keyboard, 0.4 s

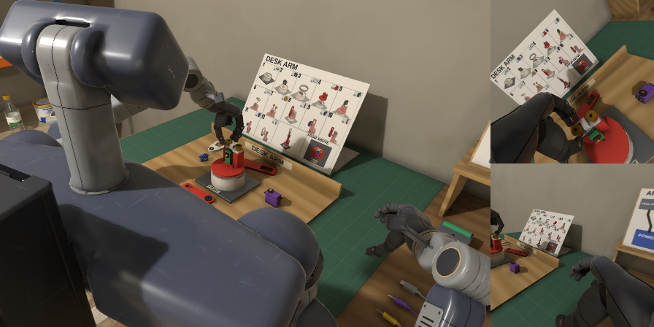R 279 507 536, -35 80 49, 44 -33 84, 68, tips 15 5 124, 24 89 125, 6 88 125, -10 40 66, -22 39 59. L -33 510 912, 0 100 0, -79 0 -61, 24, tips 16 -28 124, 24 -67 126, 6 -67 125, -10 -40 66, -21 -40 59. Base. Camera 657, 2 55 84, 100 -3 0

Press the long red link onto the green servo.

L> r29
